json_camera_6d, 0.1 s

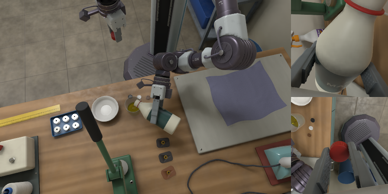R -107 -220 703, 1 37 93, -55 -78 31, 32. L 40 90 760, -14 98 12, 27 -8 96, 70. Camera 841, -1 -37 -93
{"right": {"position": [-0.107, -0.220, 0.703], "rotation": [-0.837, 0.511, -0.197, -0.548, -0.777, 0.311], "gripper": 0.032}, "left": {"position": [0.040, 0.090, 0.760], "rotation": [-0.954, -0.169, 0.249, 0.265, -0.082, 0.961], "gripper": 0.070}}

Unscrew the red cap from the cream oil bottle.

{"right": {"position": [-0.107, -0.220, 0.703], "rotation": [-0.837, 0.511, -0.197, -0.548, -0.777, 0.311], "gripper": 0.019}, "left": {"position": [0.040, 0.090, 0.758], "rotation": [-0.954, -0.157, 0.254, 0.268, -0.074, 0.961], "gripper": 0.057}}
